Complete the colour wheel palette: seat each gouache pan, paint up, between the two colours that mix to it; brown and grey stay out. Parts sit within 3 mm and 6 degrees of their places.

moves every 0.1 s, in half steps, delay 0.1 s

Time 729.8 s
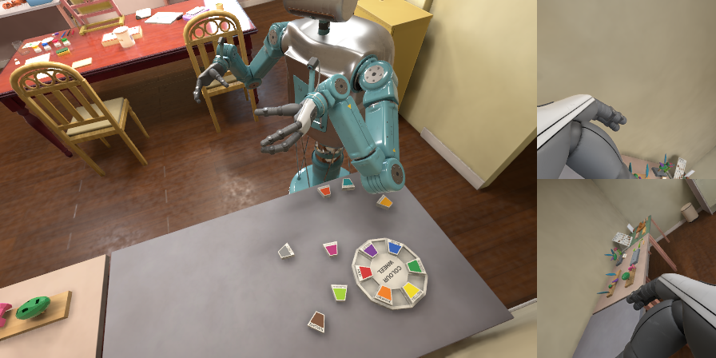C552 R433630456530514406406519473096t515488623i521606624m504606625e457676552 L486596361401502484484502599096t515512623i521394624m504394625e563653363

R503460502e502458507 L502460504499500502500e429528564
R505448504499500502500e499450504 L505450504e423512572
R500448500e496450502 L501450498e422498574
R496456499e499454502 L497458498e430490573
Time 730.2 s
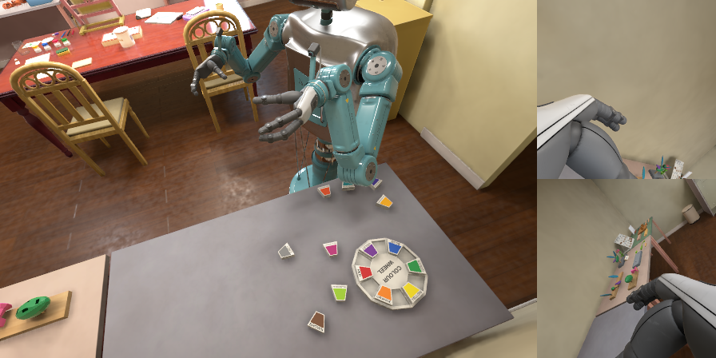C552 R433620456530513405406519473096t515488623i521606624m504606625e457666552 L487586361401501485485502599096t515512623i521394624m504394625e546656377

R498468499e506460502 L497468498e442490577
R498482499501500498500e515470506 L498482499501500498500e452496581
R498496499 L497496498e464500561
Le481504528
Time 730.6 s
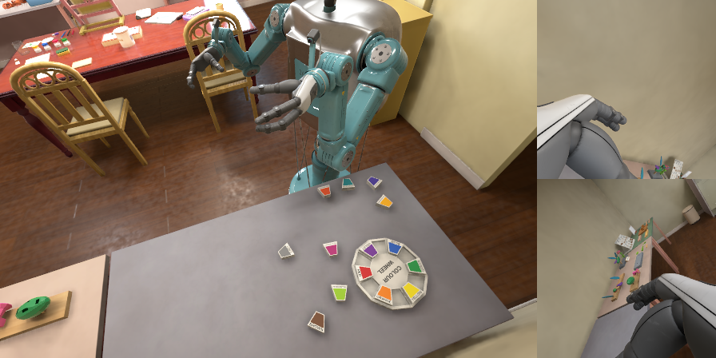C552 R433616456530514406406519473096t515488623i521606624m504606625e459660553 L486582361401502485485502599096t515512623i521394624m504394625e536655393

hold
hold
hold
Lm500501500
